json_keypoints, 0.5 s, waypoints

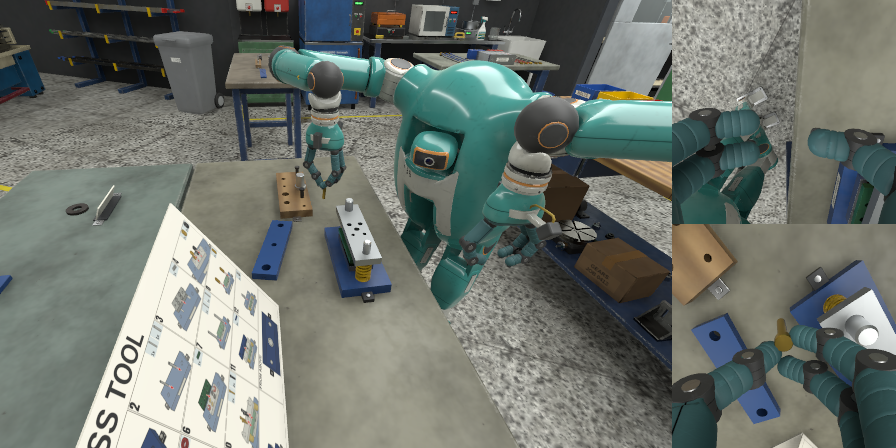R 396 -95 156, 0 0 -100, -51 86 0, 0, tips 0 -10 145, 12 12 147, -12 2 145. L 348 330 176, 0 0 -100, 89 -45 0, 30, tips 0 24 130, 12 -23 131, -12 -23 131. Base. Camera 834 517 553, -51 -65 -57, -80 60 3
{"right": {"points": [396.2, -94.8, 276.2, 401.3, -104.0, 156.2, 391.0, -86.5, 156.1], "thumb": [0.0, -10.3, 145.2], "index": [11.5, 11.9, 147.0], "middle": [-11.5, 2.4, 144.8]}, "left": {"points": [347.9, 330.4, 296.3, 369.9, 318.8, 176.3, 325.2, 341.1, 176.3], "thumb": [0.0, 23.9, 129.7], "index": [11.5, -23.1, 130.8], "middle": [-11.5, -23.3, 131.1]}, "base": [0.0, 0.0, 0.000]}

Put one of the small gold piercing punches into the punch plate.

{"right": {"points": [405.3, 10.9, 291.4, 403.8, 0.6, 171.5, 405.2, 20.5, 171.4], "thumb": [0.0, -3.4, 142.2], "index": [11.5, 2.4, 143.2], "middle": [-11.5, 0.9, 143.8]}, "left": {"points": [347.9, 330.5, 296.0, 369.9, 318.8, 175.9, 325.2, 341.1, 176.0], "thumb": [0.0, 24.4, 129.7], "index": [11.5, -23.5, 130.9], "middle": [-11.5, -23.9, 131.0]}}
